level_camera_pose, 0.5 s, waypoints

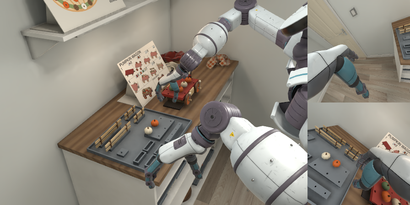R 33 759 1246, -1 100 -1, -93 0 36, 50, tips 21 23 153, 34 93 155, 9 93 155. L 28 628 575, -1 100 0, 100 1 8, 119, tips 21 14 152, 30 -130 154, 6 -130 154. Base. Camera 897, -3 53 85, 100 6 0
R508690562499600499407500536050t500500500i500500500m500500500 L507657394499600500600501508119t500500500i500500500m500500500 B500500500

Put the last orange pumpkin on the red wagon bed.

R501695548500600500444500583050
